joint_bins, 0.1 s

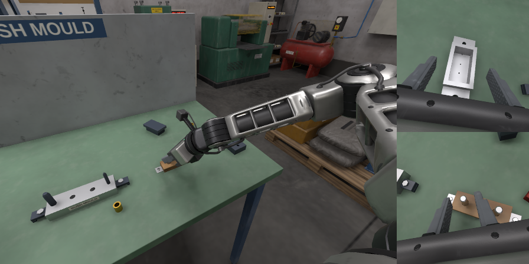R joints 96 57 -118 116 -140 33 60, 510 -171 938, 64 35 -68, 49 -87 0, 38. L joints 13 46 -1 107 -135 64 6, 538 362 953, 76 -11 -64, -14 -99 0, 84. Torso joints 428. Base. Camera 116 -44 1317, 70 -41 -58, -50 -86 0

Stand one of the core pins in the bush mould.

125 125 129 124 126 127 129 88 128 128 128 128 128 128 128 195 128 128 128 128
